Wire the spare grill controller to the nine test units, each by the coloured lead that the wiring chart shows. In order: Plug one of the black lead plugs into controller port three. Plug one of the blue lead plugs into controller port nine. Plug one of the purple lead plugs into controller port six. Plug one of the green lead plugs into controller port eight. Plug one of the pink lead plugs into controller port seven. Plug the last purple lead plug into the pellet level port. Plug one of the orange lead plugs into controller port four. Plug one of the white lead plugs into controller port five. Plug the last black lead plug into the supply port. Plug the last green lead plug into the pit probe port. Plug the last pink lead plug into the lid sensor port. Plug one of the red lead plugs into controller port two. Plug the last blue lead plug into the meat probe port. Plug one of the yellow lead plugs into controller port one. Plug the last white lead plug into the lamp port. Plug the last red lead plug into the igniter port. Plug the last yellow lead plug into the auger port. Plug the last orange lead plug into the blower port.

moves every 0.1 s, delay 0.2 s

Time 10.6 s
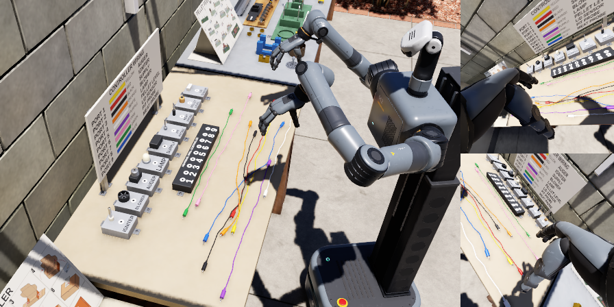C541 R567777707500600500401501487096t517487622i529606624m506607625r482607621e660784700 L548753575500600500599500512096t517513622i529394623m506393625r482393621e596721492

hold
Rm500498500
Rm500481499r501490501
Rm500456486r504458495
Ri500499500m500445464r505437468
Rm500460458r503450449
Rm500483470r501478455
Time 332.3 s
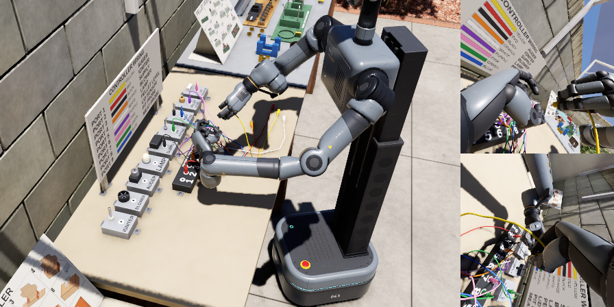C541 R502775616444577530456503410003t518536623i524553624m506556625r486542557e554780698 L491783612546497589587524456010t517472608i526436609m506456575r487460566e575772551

Rt500514495m500488494 L506499482485497504500
L506499480484496504500
Rt500515495 L506499481484496504500e514487471
L506499482484496505500
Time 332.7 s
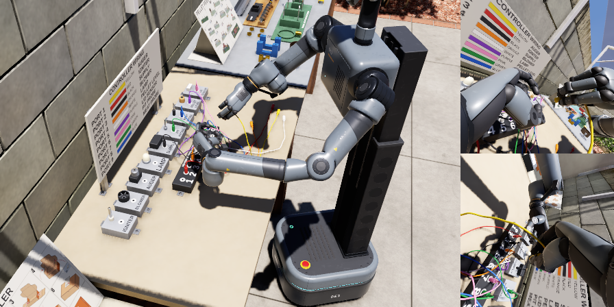C541 R502775616444577530456503410003t518535623i524553624m506555624r486542557e554780698 L493784607543512589587521455010t517472608i526436609m506456575r487460566e579770544

Ri500496499 L506499482483497505500
Rt499516494m500487493 L506499482483497504500
L506499482483496504500
L506499481483496504500
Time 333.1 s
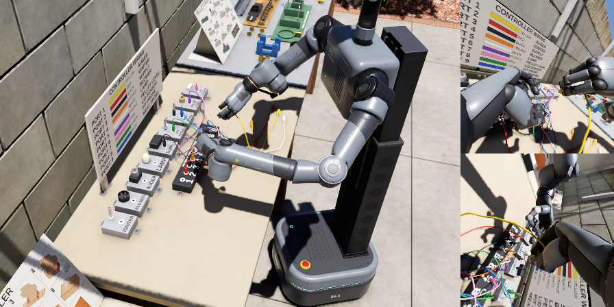C541 R502775616444577530456503410002t518536623i524553624m506556625r486542557e554780698 L495785598536540585589514456010t517472608i526436609m506456575r487460566e586764532

Rt500517494 L506499482484497504500
L506499482484497505500
L506500482483496505500
L506500483483496504500e512475484
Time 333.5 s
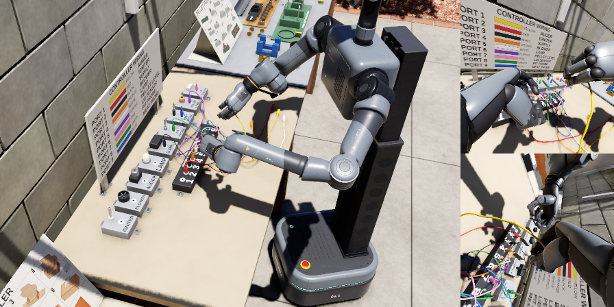C541 R502775615444577530456503410002t517536623i524553624m506556625r486542557e554780698 L498785590528561574590509458010t517472608i526436609m506456575r487460566e592756523

R498500498499501499500 L506499483484496504500
R493501494498501498500 L506500482483497504500
R485503488495503495500 L506501482483497504500
R476506481492505492500 L505501483484496504500
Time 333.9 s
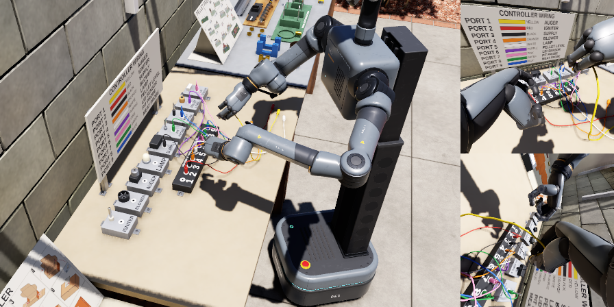C541 R501775615445578530455503411002t517536623i524553624m506556625r486542557e554780697 L500786581520580557592504462010t517472608i526436609m506456575r487460566e597746517

R471507476490506491500 L505501483484496504500
R468507474489507490500i500497499m500486492 L506500483483497504500
R467508474488507489500e486485480 L506501483483497504500
R467509473488507490500e482479486 L506501484483496504500
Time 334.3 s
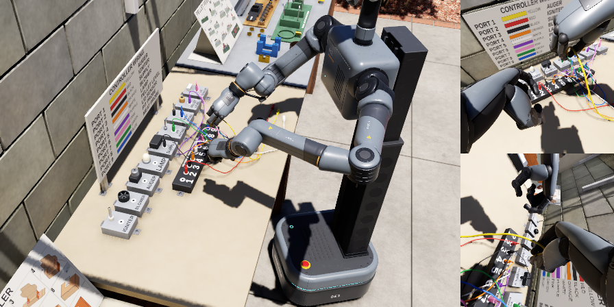C541 R491778606457587524448498414002t517536623i524553624m506556625r486542557e552778689 L502787573512593536594501467010t517472608i526436609m506456575r487460566e602739513

R466512474488507490500e481477489 L506501484484496504500
R467517473488507490500e483476488 L505501485484497504500
R468521474488506490500e484475489 L505502487487497503500
R470524475489506490500e484472489 L503500491491498503500
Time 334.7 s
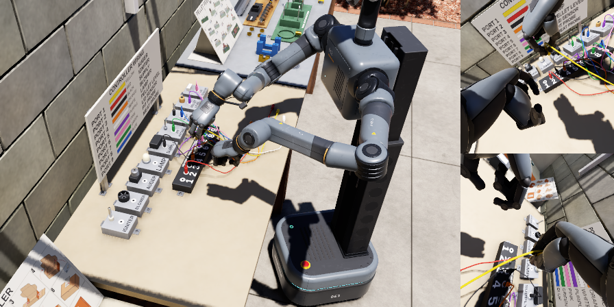C541 R477783594474596513438494422002t517536623i524553624m506555624r486542557e545770681 L505788564505599512596499472010t517472608i526436609m506456575r487460566e606734511

R474528481491506492500e490480488 L502501495495499501500
R482532488493504495500e499494487 L501500498
R490537494496502498500e505504490
R496539498498501500500
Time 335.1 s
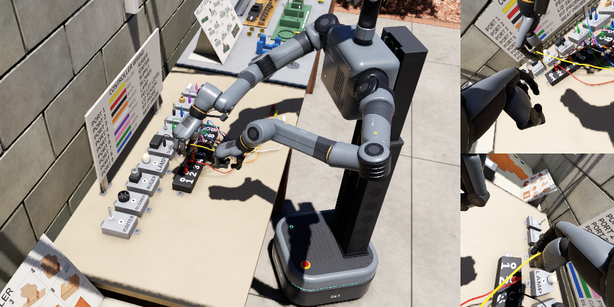C541 R466794584489599502430493428002t517536623i524553624m506555624r486542557e539759675 L506788561502600500597498475010t517472608i526436609m506456575r487460566e608732511

R499537500
R501531500
R500524501
R500515500
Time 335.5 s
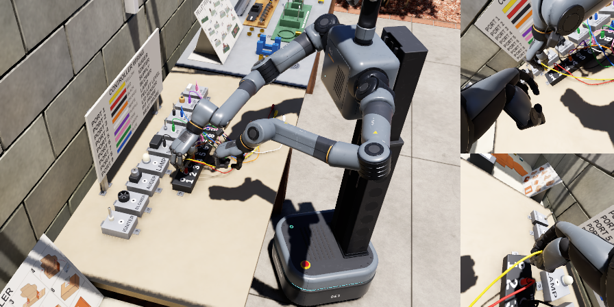C541 R464810583490599499430492429002t517536623i524553624m506555624r486542557e542762671 L506788560502600500597498475010t517472608i526436609m506456575r487460566e608732511

R500507500
hold
R500501501
Rt499517494
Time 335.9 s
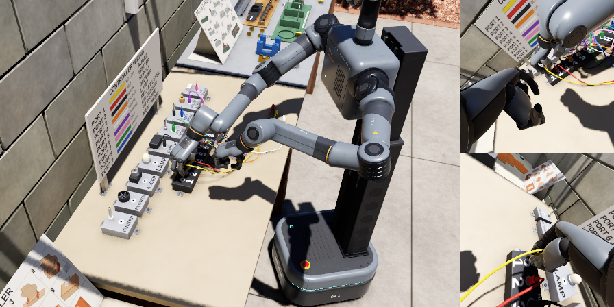C541 R464816583489599499430492429002t517536623i524553624m506555624r486542557e543764670 L506788560502600501597498475010t517472608i526436609m506456575r487460566e608732511

hold
hold
R500501501
R500502501499500499500
R500503501
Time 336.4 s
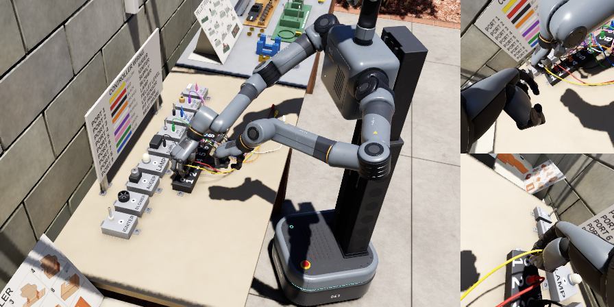C541 R464816583489599499430492429002t517536623i524553624m506555624r486542557e543764670 L506788560502600501597498475010t517472608i526436609m506456575r487460566e608732511

R499504501
hold
R500502500
R501503500
